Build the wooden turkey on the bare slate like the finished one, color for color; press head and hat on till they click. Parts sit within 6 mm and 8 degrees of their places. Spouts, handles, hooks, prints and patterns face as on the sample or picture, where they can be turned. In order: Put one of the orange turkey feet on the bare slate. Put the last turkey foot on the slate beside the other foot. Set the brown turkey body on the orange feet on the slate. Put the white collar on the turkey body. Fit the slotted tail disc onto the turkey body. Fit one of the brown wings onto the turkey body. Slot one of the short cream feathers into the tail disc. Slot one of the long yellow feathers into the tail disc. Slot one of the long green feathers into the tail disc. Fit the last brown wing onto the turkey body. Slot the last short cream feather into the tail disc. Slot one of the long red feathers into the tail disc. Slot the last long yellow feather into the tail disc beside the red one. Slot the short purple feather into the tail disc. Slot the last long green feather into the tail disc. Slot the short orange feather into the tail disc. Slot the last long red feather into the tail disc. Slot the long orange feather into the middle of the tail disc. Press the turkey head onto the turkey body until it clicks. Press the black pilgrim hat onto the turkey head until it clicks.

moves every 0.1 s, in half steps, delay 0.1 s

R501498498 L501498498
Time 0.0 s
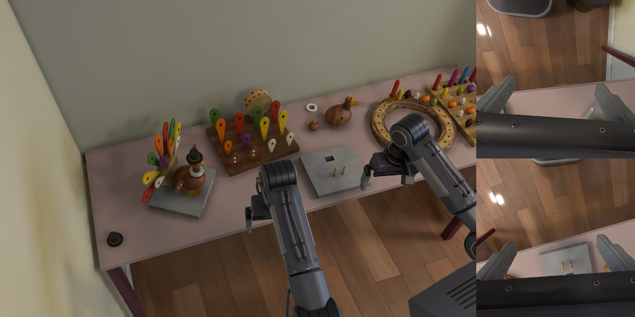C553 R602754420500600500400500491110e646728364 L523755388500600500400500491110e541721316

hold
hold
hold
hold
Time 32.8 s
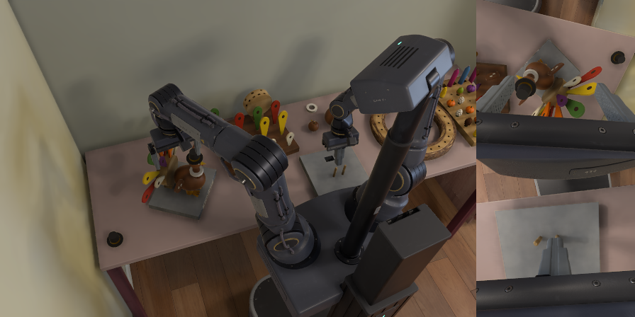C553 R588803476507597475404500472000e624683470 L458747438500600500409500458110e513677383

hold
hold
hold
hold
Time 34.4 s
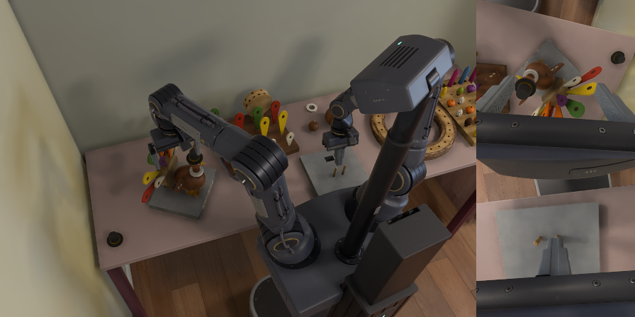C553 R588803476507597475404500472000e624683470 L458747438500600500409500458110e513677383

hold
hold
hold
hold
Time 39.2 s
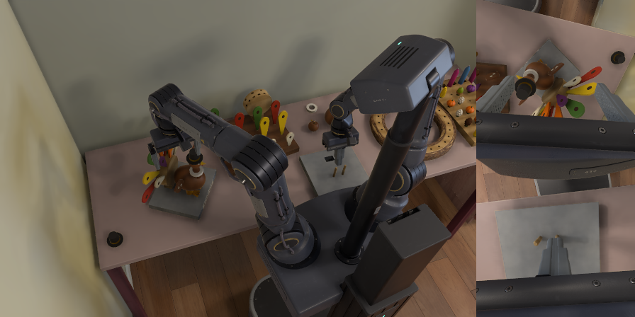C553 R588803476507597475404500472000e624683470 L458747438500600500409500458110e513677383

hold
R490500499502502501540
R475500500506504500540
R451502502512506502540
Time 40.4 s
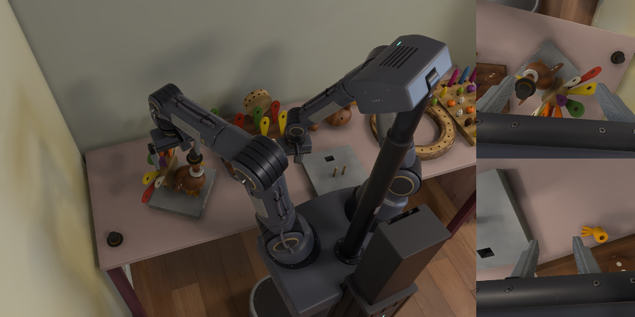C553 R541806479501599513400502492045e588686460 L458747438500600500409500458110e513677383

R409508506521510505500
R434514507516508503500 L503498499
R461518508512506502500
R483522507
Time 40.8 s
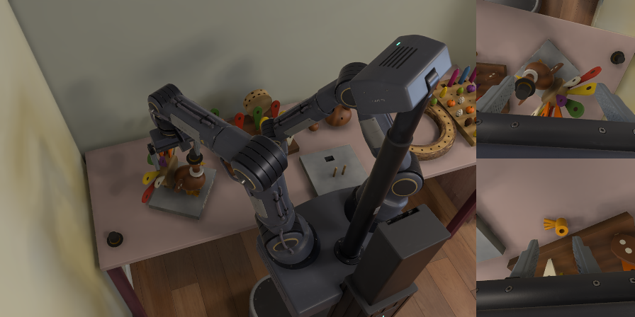C553 R526809480501597525400501499045e574691452 L458747438500600500409500458110e513677383

R495522507
R502512505
hold
hold
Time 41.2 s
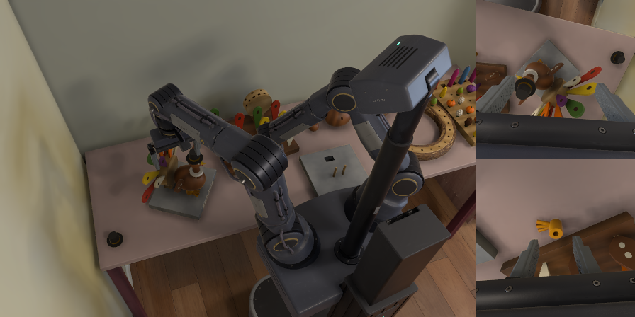C553 R525812481500597526400501499045e571693452 L458747438500600500409500458110e513677383

hold
hold
R503500499
hold
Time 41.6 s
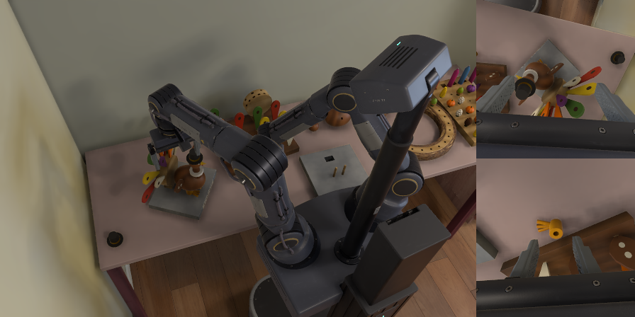C553 R525812481500597526400500499045e571693452 L458747438500600500409500458110e513677383

hold
hold
hold
hold
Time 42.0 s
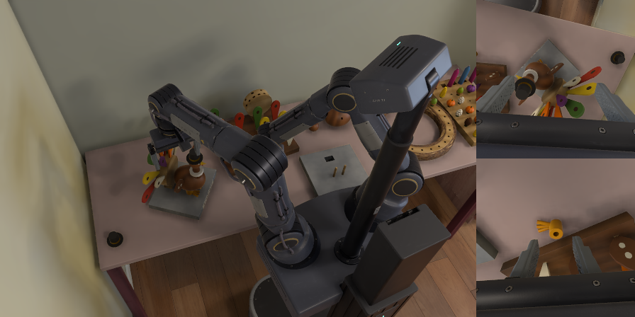C553 R525812481500597526400501499045e571693452 L458747438500600500409500458110e513677383

hold
hold
hold
hold
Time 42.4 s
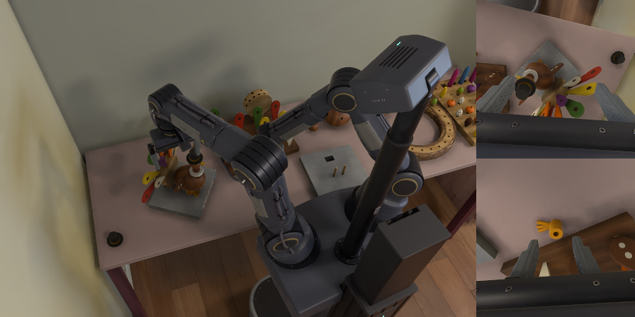C553 R525812481500597526400501499045e571693452 L458747438500600500409500458110e513677383

hold
hold
hold
hold
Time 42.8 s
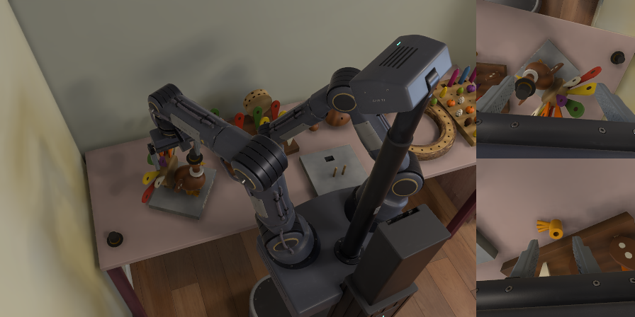C553 R525812481500597526400501499045e571693452 L458747438500600500409500458110e513677383

hold
hold
hold
hold
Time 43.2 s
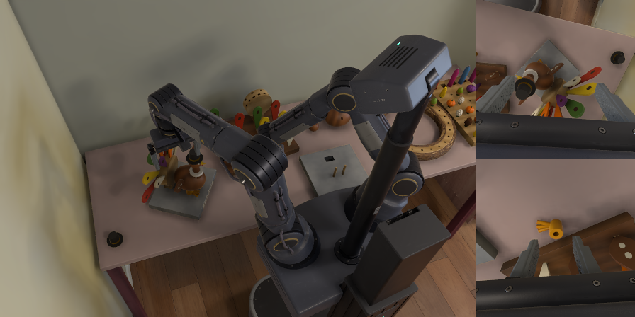C553 R525812481500597526400501499045e571693452 L458747438500600500409500458110e513677383

R502506501
R502516505
R502528507500502500500
R501536509
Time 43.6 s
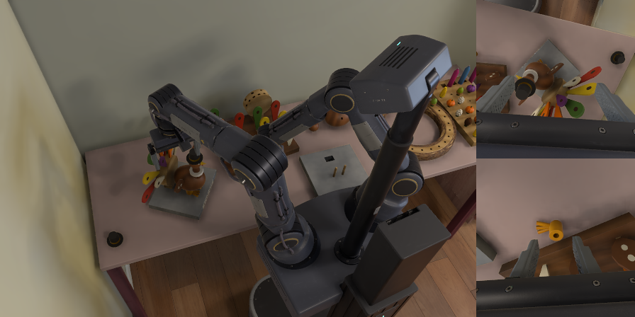C553 R525816482501597526400501499045e569695453 L458747438500600500409500458110e513677383

R502540511499502502500
R502540511
R504530508
R502520505502502501500
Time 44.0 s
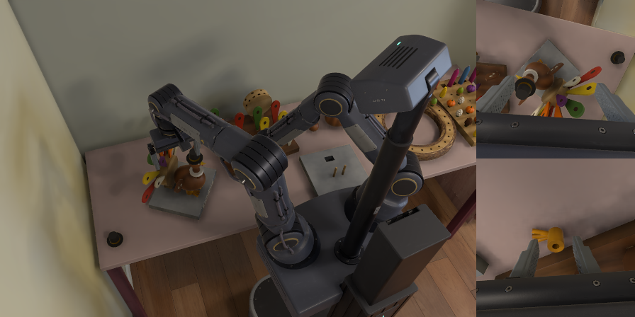C553 R525824485500597526400500500045e563700454 L458747438500600500409500458110e513677383

hold
R501502498500500500500
R503500499
R503498499500500500460
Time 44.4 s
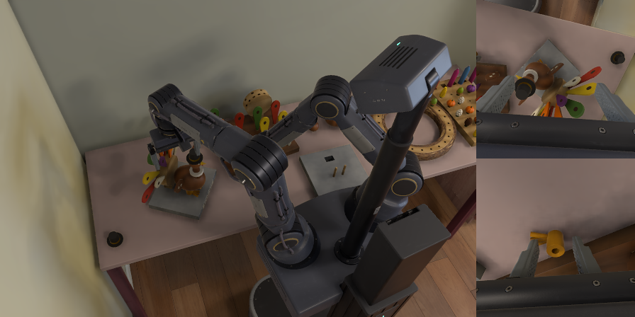C553 R525825485500597526400500501045e562702454 L458747438500600500409500458110e513677383

R503498499500500500460
R503498499500500500460
hold
hold
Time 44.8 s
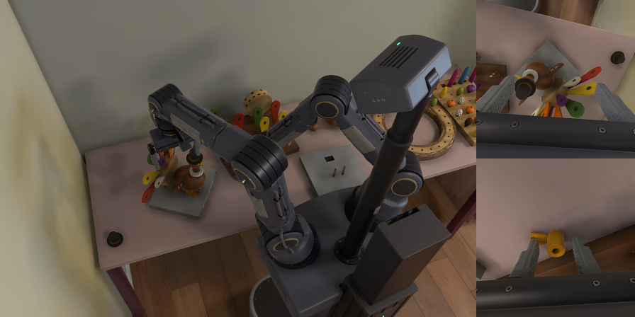C553 R525825485501597526400500501031e562701454 L458747438500600500409500458110e513677383

R503500499500500500469
hold
hold
R503494499
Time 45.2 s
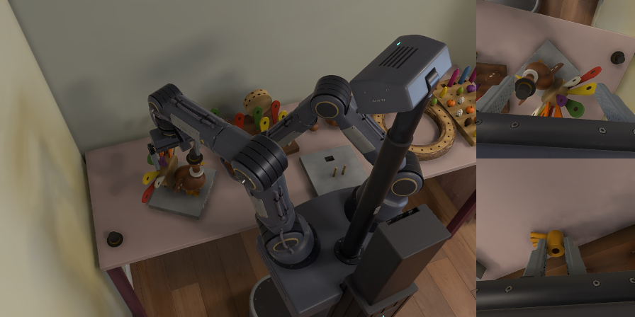C553 R525825485501597526400500501022e562701454 L458747438500600500409500458110e513677383

R503482499
R507470498500502500500
R513460498499506502500
R529458497499516502500e537470502
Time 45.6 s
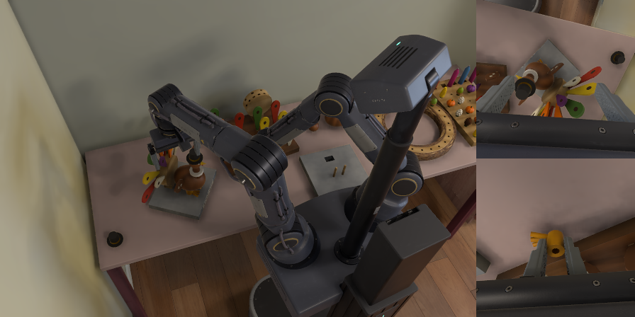C553 R526820485501597526400500503022e566698454 L458747438500600500409500458110e513677383

R546460495497526501500e539468499
R558468493498532499500e537470492
R562472492498534499500e536472489
R566476493497536501500
